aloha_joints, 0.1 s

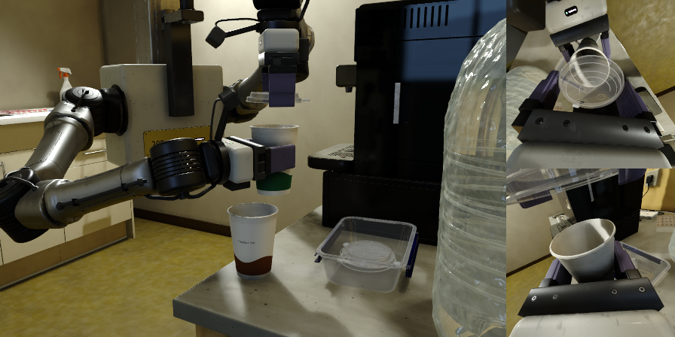R joints 61 35 -51 86 140 -49 116, 606 -86 964, 8 100 3, 99 -8 -6, 62. L joints 108 -11 -82 35 98 -107 107, 608 -82 1055, -1 0 -100, -85 53 1, 92. Torso joints 153. Base. Camera 1168 -543 1086, -79 58 -20, 59 81 -2
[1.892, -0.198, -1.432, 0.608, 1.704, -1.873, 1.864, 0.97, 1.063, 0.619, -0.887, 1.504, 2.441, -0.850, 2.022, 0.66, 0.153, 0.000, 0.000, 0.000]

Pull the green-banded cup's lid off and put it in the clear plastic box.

[1.892, -0.199, -1.432, 0.605, 1.704, -1.872, 1.862, 0.87, 1.077, 0.611, -0.882, 1.446, 2.415, -0.822, 2.018, 0.64, 0.153, 0.000, 0.000, 0.000]
